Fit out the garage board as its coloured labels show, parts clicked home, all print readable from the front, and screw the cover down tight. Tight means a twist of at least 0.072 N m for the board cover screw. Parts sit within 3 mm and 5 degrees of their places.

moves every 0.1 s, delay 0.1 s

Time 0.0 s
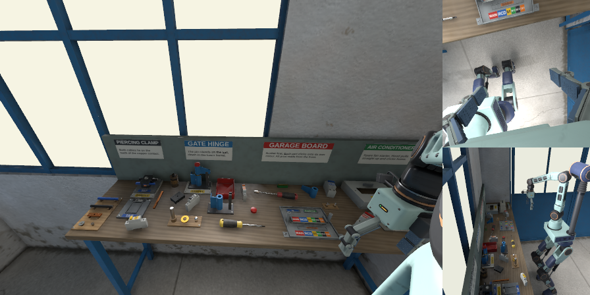C527 R596602309500600500600500502138e531506254

hold
B503503500
B510509500
B519517500
B527525500
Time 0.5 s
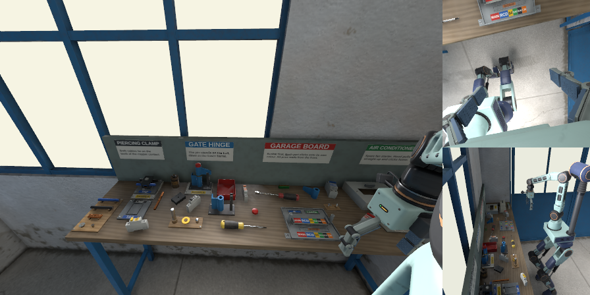C527 R596602309500600500600500502138e531506255

B530529500
B529528500
B526524500
B519517500
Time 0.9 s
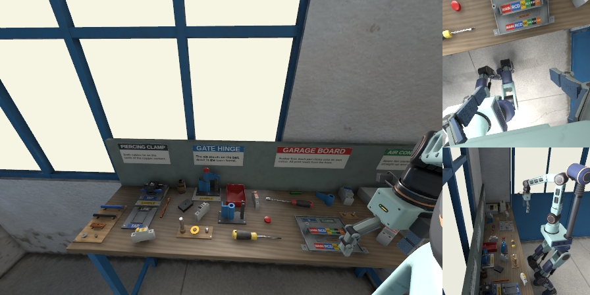C528 R596602309500600500600500502138e533506253

B509508500
hold
hold
hold
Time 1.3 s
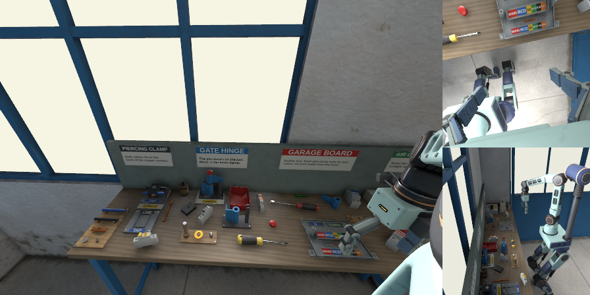C527 R596602309500600500600500502138e531506254

hold
hold
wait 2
Re504500496
hold
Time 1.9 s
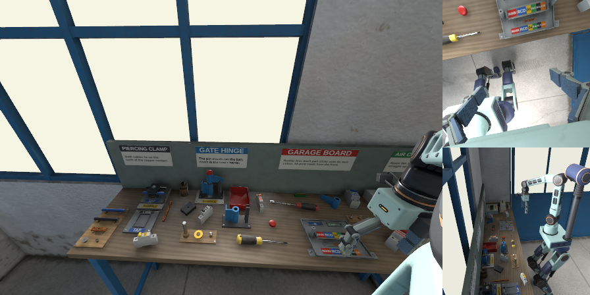C527 R596602309500600500600500502138e532506254

Re505500494
hold
Re505500495
hold
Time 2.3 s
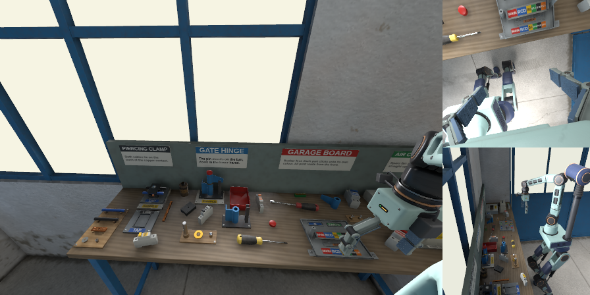C527 R596602309500600500600500502138e534506251

Re505501495
hold
Re506501494
Re508500493
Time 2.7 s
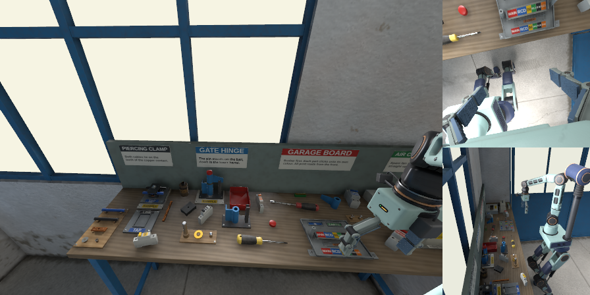C527 R596602309500600500600500502138e535506250

R500501500e508501493
R494502503500499501500e507501492
R476503512500494501500e505502488
R459505520500489500500e502501488
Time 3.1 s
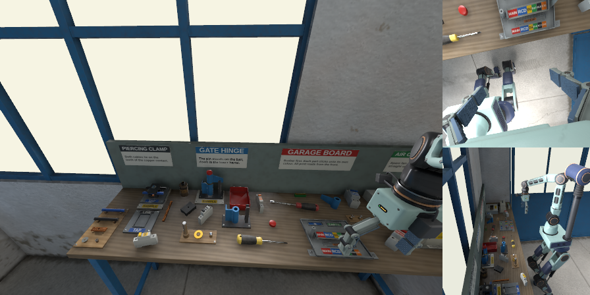C527 R595602310500600500600500503138e538506247

R448506524500487499500
R446506526500486500492
R446506526500486501500
R445506527500486501500
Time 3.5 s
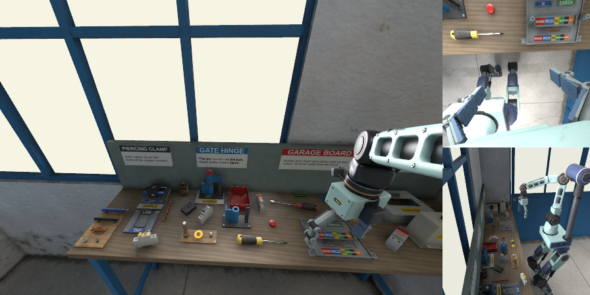C527 R572605321501600500597499523134e539507244

R444506527501486501500
R445507527501486501500
R445507526500486501500
R445506527500486501500
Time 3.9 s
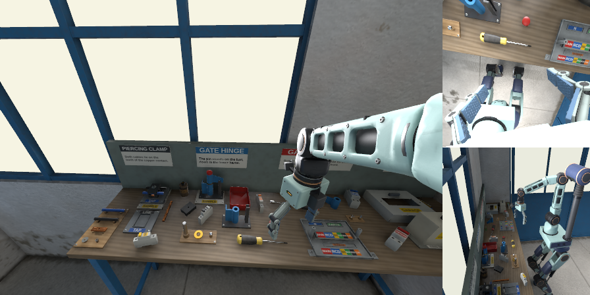C527 R550607331501600500591499541130e538506249

R445506528500486501500
R445506528501486501500
R445506527501486501500
R445506527501486501500
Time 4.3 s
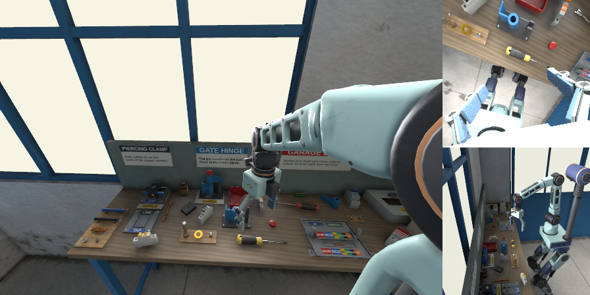C528 R526610343501600500581499559130e534506262

R445507528500486501500
R445506528500486501500
R445506528501486501500
R445506528501486501500
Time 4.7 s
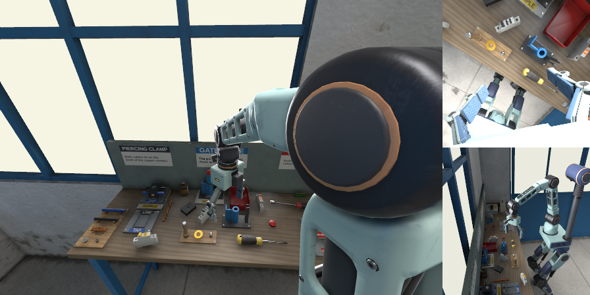C528 R502613354501600499566500575130e525508277

R445507528501486501500
R446507528501486501500
R446506528501486501500
R445506527501486501500
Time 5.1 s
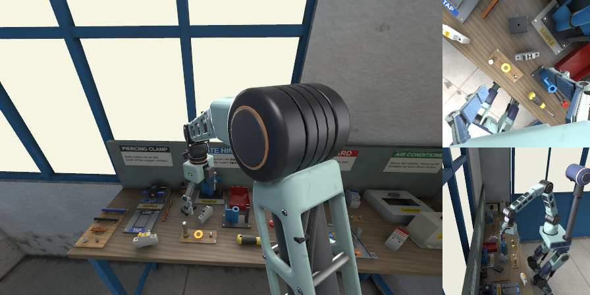C527 R475616367501600499547500588130e512518296

R445507527501487500500
R445508528501486500500e466534530
R447513528501486501500
R449521526501486501500
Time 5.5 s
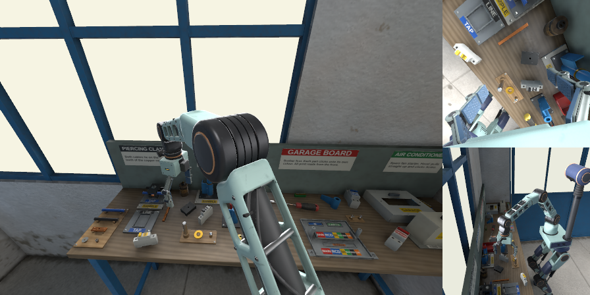C527 R451620379501600499527500596130e497533310

R457533522501486501500
R468543517501487501500
R482547510501490501500
R493543505501494501500
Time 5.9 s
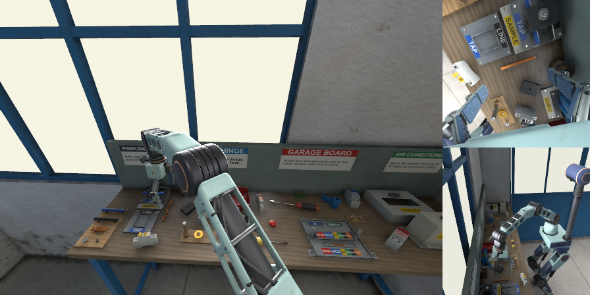C527 R434635387500600499508501600130e487551319

R500525502501497501500
R501509501
R501501500500500500500
hold
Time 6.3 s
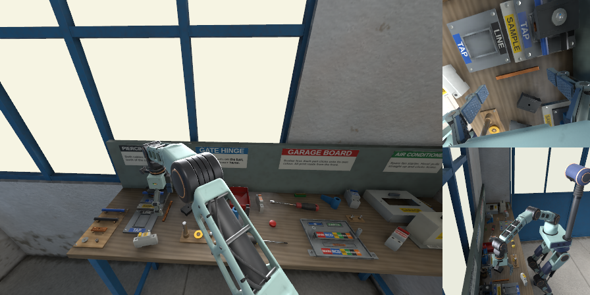C527 R433644387500600500503500600130e487553320

hold
hold
hold
R500517501
R500532502500501500500
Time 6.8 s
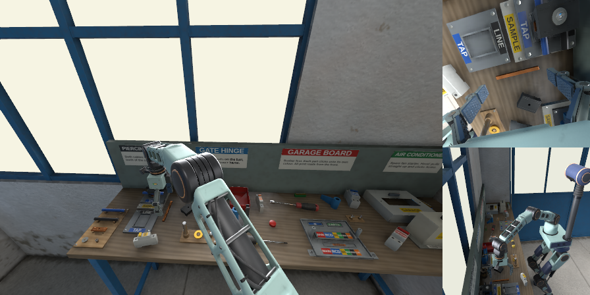C527 R433645388500600500504500600130e487553321

R500534502
R500523501
R500512500
hold
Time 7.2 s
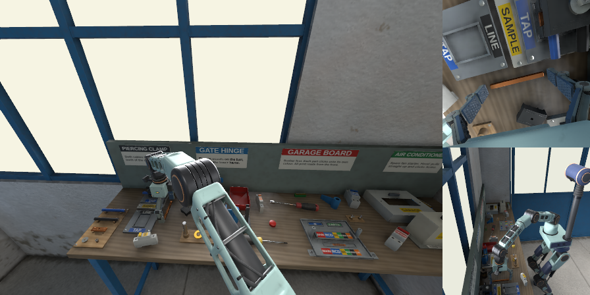C527 R433658388500600500504500600130e485559323

hold
R500500499501500500486
hold
R500500500500500500500
